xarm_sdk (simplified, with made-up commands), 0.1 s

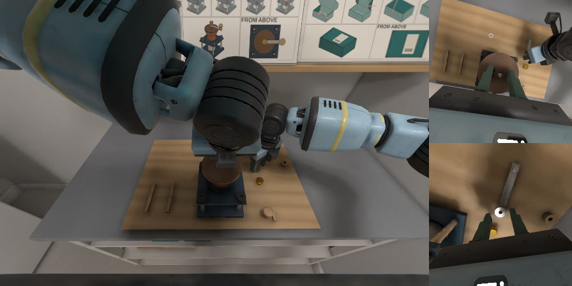R 508 -159 892, 0 0 -100, 54 -84 0, 40. L 409 -19 1074, 43 0 -90, 0 -100 0, 32. Base. Head 0 46. Camera 177 0 1351, 70 0 -72, 0 -100 0
right.set_servo_cartesian([507.8, -158.8, 891.7, 179.9, 0.3, 32.9])
right.set_gripper_position(306)
left.set_servo_cartesian([409.3, -18.9, 1074.4, 179.8, -25.7, 0.4])
left.set_gripper_position(250)
base.move(0.0, 0.0, 0.0)
head.move(0.0, 45.7)

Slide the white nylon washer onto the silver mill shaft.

right.set_servo_cartesian([507.7, -158.8, 880.7, 179.9, 0.2, 32.9])
right.set_gripper_position(0)
left.set_servo_cartesian([441.6, -17.9, 1079.5, 179.8, -24.2, 0.4])
base.move(-0.1, -0.1, 0.0)
head.move(0.0, 45.6)
